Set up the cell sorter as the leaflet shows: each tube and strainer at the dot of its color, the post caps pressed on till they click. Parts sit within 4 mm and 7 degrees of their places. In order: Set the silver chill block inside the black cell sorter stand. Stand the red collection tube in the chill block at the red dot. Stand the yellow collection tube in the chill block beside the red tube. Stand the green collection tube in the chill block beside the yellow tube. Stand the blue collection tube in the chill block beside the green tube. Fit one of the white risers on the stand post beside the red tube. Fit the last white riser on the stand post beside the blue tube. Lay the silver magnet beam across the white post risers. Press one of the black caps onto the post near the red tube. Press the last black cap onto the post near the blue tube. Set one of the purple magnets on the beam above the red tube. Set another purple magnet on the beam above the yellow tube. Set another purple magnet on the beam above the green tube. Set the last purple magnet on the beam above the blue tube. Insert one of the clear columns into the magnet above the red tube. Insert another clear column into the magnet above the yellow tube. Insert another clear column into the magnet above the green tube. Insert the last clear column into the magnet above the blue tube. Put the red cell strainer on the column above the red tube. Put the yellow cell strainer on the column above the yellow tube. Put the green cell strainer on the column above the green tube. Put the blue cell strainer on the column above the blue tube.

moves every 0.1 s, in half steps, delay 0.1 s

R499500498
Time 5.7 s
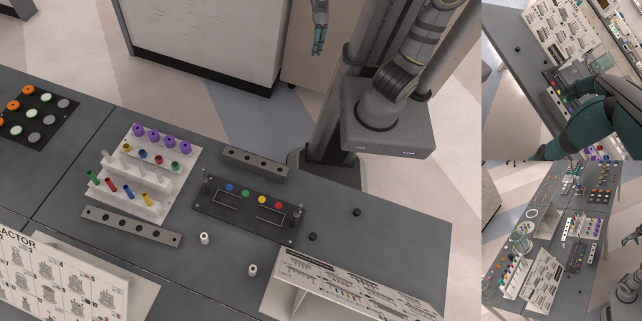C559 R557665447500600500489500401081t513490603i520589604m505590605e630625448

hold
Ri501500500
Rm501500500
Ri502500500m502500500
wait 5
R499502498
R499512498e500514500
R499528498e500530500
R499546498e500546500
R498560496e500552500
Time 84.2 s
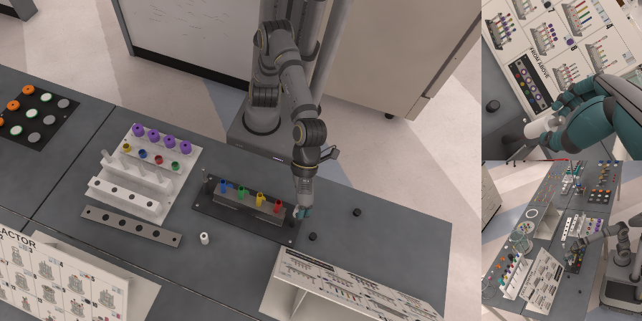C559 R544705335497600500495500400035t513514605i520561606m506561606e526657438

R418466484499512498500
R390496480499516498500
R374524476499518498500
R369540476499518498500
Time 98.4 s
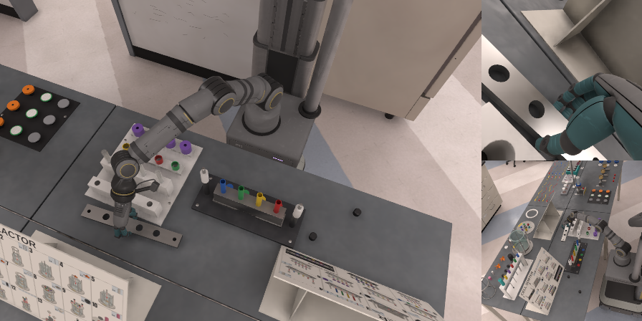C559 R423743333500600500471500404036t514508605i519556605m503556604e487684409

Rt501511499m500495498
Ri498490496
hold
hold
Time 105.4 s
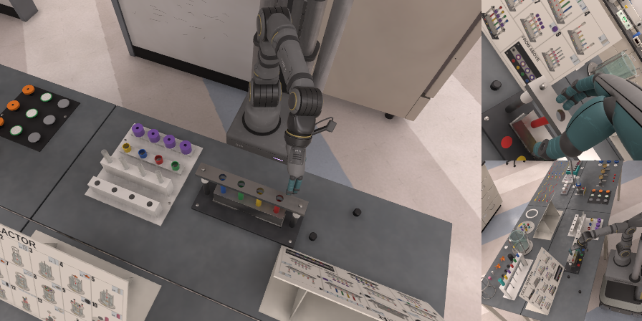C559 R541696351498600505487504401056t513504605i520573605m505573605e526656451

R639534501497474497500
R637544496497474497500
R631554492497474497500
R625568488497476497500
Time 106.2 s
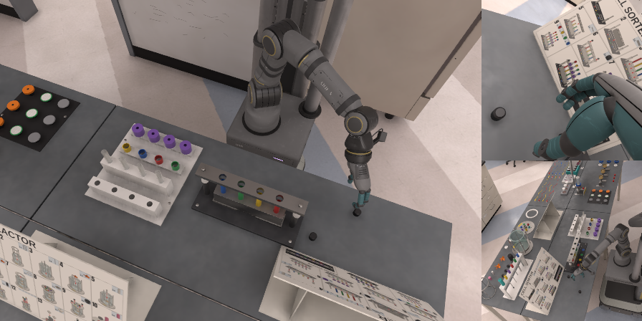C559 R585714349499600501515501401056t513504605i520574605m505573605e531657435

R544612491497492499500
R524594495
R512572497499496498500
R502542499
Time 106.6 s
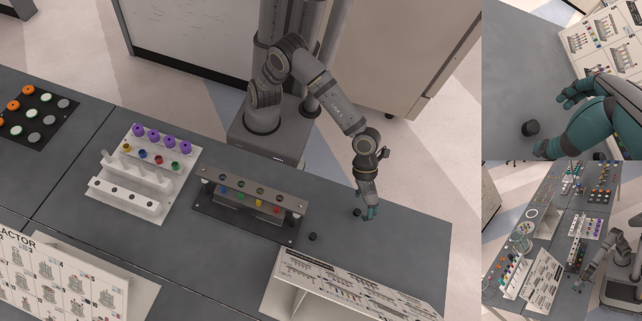C559 R595732347499600500521500402056t513505605i520574605m505573605e535660426

hold
hold
hold
hold
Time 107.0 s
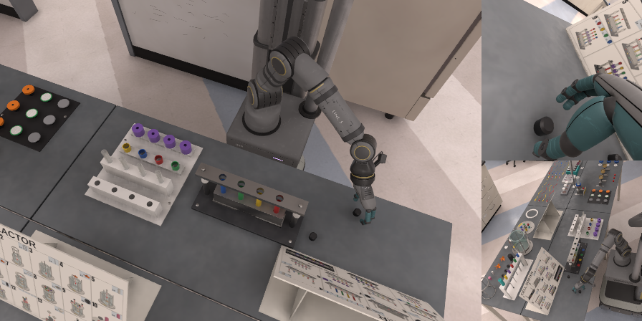C559 R595737347500600500522500402056t513505605i520574605m505573605e536661424

hold
hold
R496498500
hold
hold
R497498499
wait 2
R497510499t500504500i500495500m500495500
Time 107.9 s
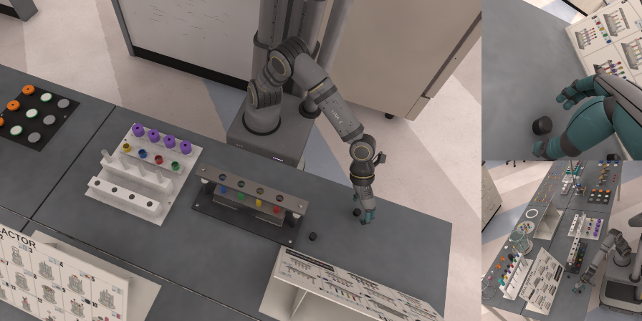C559 R595737347500600500522500402056t513505605i520574605m505573605e536661424

R498522501
R498530501t500504500i500495500m500495500
R500528500t499504500i500495500m500495500
R500518500t499504500i500495500m500495500
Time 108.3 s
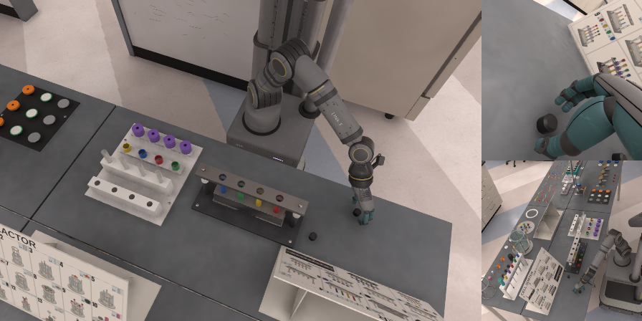C559 R595741347500600500522500402048t513508605i520569605m505568605e536661424

Rt500504500i500495500m500495500
R498502501498500501500t500504500i500495500m500495500
Rt500504500i500495500m500495500
Rt500504500i500495500m500495500
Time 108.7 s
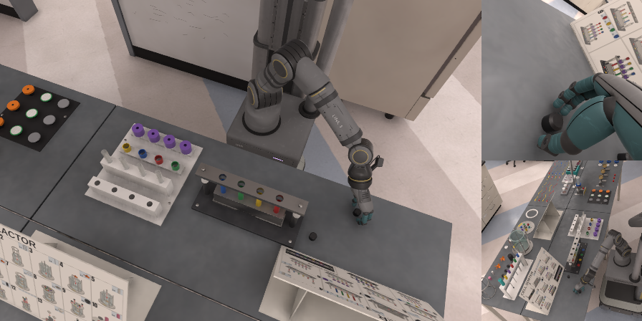C559 R595743347500600500522500402037t513513605i520562605m505562605e537662423

Rt500505500i500495500m500495500
Rt500505500i500495500m500495500
Rt500505500i500495500m500495500
Rt500505500i500494500m500495500
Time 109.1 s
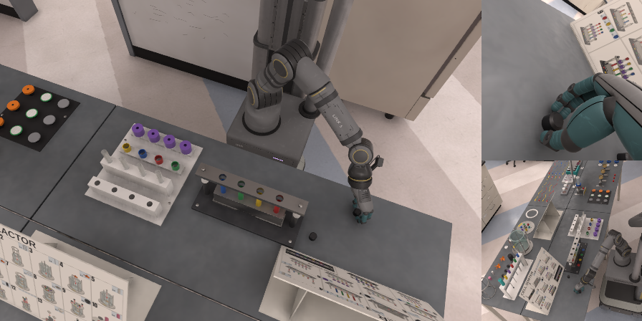C559 R595743347500600500522500402025t513518605i520556605m505556605e537662423

Rt500506500i500494500m500495500
Rt500506500i500494500m500495500
Rt500501500i500497500m500495500
Rt500505499i499497499m500499499
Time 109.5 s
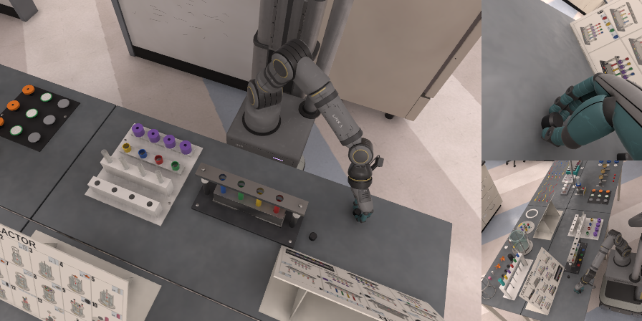C559 R595743347500600500522500402017t513522605i520551606m505551606e537662423

Rt501511497i499496498m500497498
Rt501515495i499495497m500496497
Rt501514496i499494498
Ri499492498m500494498
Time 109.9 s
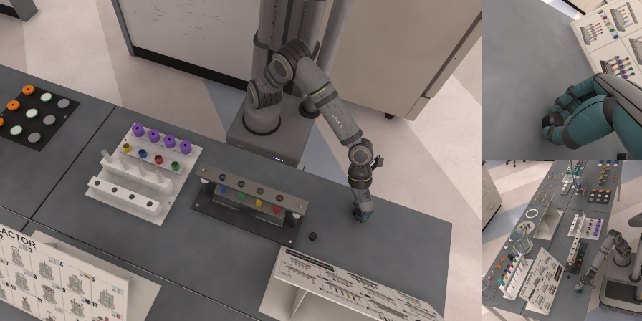C559 R595743347500600500522500402015t513524604i520551605m505551605e537662423

hold
hold
hold
R496476500
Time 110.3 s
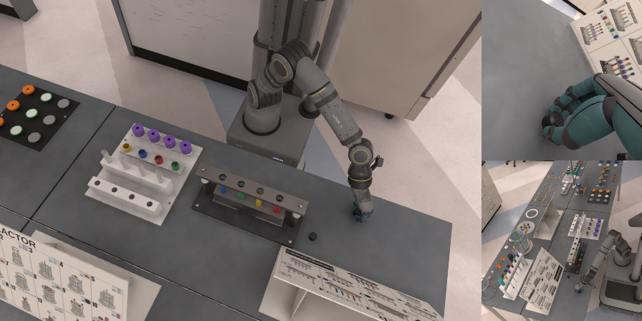C559 R595743347500600500522500402014t513524604i521550606m505551605e537662423

R490452497t501511498i498494498
R474422494500504500500t501510498
R455406490500506500500t501509498m500495498
R434396486502510499500i499495498m500496498
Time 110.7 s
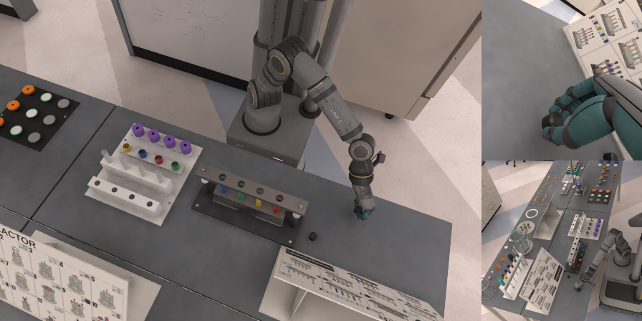C559 R593735346500600500521500402015t513523605i520550606m505550605e535661425

R420392483502512499500
R407396480502514499500t501509498
R400400478500514500500
R395408476500516500500
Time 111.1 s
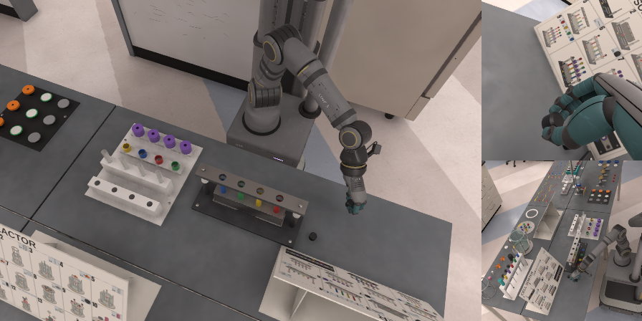C559 R580717343500600500514500401015t513523605i520550605m506551605e531658433

R391412476500516500500
R388418475501516502500
R384424474501516502500
R386436475501516502500
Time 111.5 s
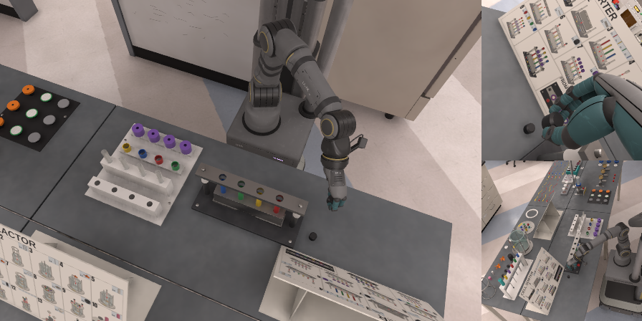C559 R562703340500600500505500400015t513523605i520550605m506551605e528657438

R393454477500516500500
R417482482500514500500
R445504486
R471512492
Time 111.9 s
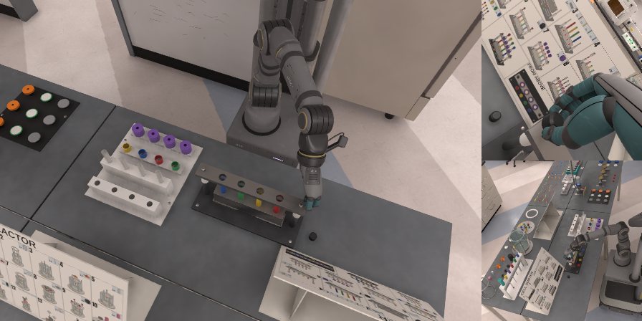C559 R546696336500600500496500400015t513523605i520550605m506551605e526656438

R488510496
Ri499496499
hold
hold
